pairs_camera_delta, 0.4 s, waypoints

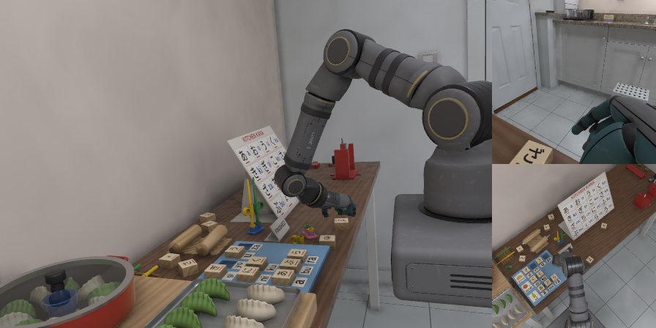R 252 134 1067, 23 60 77, 97 -6 -24, 38, tips 13 4 105, 12 74 106, 5 36 63. Base. Camera 404, -10 -98 -18

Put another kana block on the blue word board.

position x=+13 y=+18 z=+42 rotation rx=+0.0 ry=+0.1 rz=-0.5 grip=-6 thumb thumb_x=+0 thumb_y=+7 thumb_z=+0 index index_x=+1 index_y=-6 index_z=+0 middle middle_x=+0 middle_y=+0 middle_z=-1 | base forward=+0 left=+0 turn_left=+0.0
